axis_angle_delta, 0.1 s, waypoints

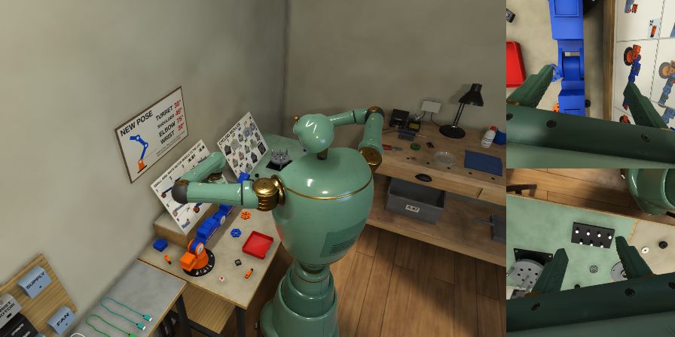R 437 -240 248, 1 1 -100, -89 45 0, 65. L 379 358 231, -10 22 -97, 91 42 0, 96. Base. Camera -797 671 1354, 72 -33 -62, -42 -91 -1

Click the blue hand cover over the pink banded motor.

right position: 0.0 0.0 0.0; rotation: -0.31 0.16 0.94 0.6
left position: -5.4 6.0 -0.1; rotation: -0.63 -0.74 0.23 5.3
base: 0.0 0.0 0.0
